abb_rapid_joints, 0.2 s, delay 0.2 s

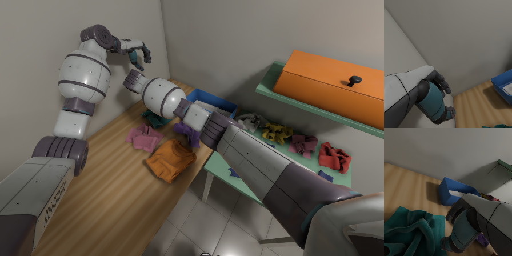R joints 73 -5 -58 55 12 -115 115, 801 66 79, -3 1 -100, 24 -97 -1, 49, tips 21 24 154, 30 93 155, 6 93 155. L joints 69 19 -20 72 51 -67 -19, 947 150 286, 23 -20 -95, -79 54 -30, 37, tips 21 -29 153, 30 -87 154, 6 -87 154. Torso joints 525. Base. Head -7 51. Camera 156 -9 694, 62 -8 -78, -12 -99 0
T_ROB_R: MoveAbsJ [73.2,-4.8,-58.3,54.9,12.3,-114.5,115.2], vmax, fine, tool0;
T_ROB_R: g_MoveTo 48.7;
T_ROB_R: Set_thumb [20.9,23.7,153.8];
T_ROB_R: Set_index [29.7,92.9,154.8];
T_ROB_R: Set_middle [5.9,92.7,154.7];
T_ROB_L: MoveAbsJ [68.6,18.8,-20.2,72.1,51.1,-66.8,-19.3], vmax, fine, tool0;
T_ROB_L: g_MoveTo 37.4;
T_ROB_L: Set_thumb [21.3,-29.3,153.3];
T_ROB_L: Set_index [29.9,-87.1,154.2];
T_ROB_L: Set_middle [6.0,-87.2,154.2];
Set_torso [525.1];
Set_base [0.0,0.0,0.0];
Set_head [-7.0,51.2];

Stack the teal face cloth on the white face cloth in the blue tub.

T_ROB_R: MoveAbsJ [77.0,-4.8,-62.9,46.8,19.5,-112.2,124.2], vmax, fine, tool0;
T_ROB_R: Set_thumb [21.0,23.4,153.8];
T_ROB_R: Set_index [29.7,93.4,154.8];
T_ROB_R: Set_middle [5.9,92.2,154.7];
T_ROB_L: MoveAbsJ [68.6,18.7,-20.2,72.1,51.1,-66.8,-19.3], vmax, fine, tool0;
T_ROB_L: Set_thumb [21.5,-29.3,153.3];
T_ROB_L: Set_index [29.8,-87.2,154.2];
T_ROB_L: Set_middle [6.0,-87.3,154.2];
Set_base [-0.1,0.0,0.0];
